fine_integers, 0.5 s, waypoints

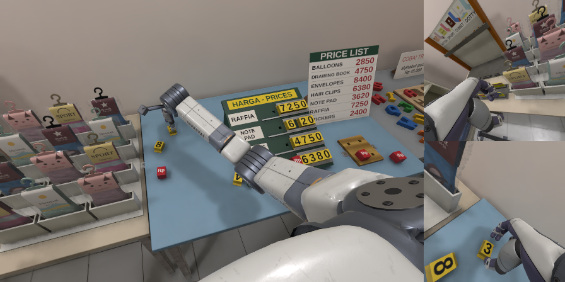R 716 -203 45, 0 0 -100, 99 -13 0, 45, tips 15 16 124, 24 77 125, 7 77 125, -10 40 66, -21 40 59. L 470 390 207, 0 1 -100, -97 -25 0, 37, tips 15 -20 124, 24 -73 125, 6 -73 125, -10 -41 66, -21 -39 59. Base. Head -31 49. Camera 117 -39 637, 56 -33 -76, -51 -86 0
71618,-20304,4475,23642,20660,15,4542,1499,1639,12432,2394,7659,12534,667,7702,12542,-1000,4048,6567,-2120,3955,5905,46971,38998,20650,-24831,19166,49,3728,1472,-2042,12415,2372,-7265,12504,619,-7276,12525,-990,-4051,6594,-2111,-3933,5915,0,0,0,-5346,8625

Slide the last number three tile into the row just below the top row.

71606,-20309,2178,23639,20660,25,3377,1524,2263,12422,2373,7061,12535,644,7104,12522,-1000,4048,6667,-2172,3964,5906,46980,38995,20654,-24830,19166,49,3748,1493,-2091,12419,2375,-7242,12500,617,-7252,12522,-996,-4038,6512,-2115,-3937,5843,-4,-16,2,-5332,8624
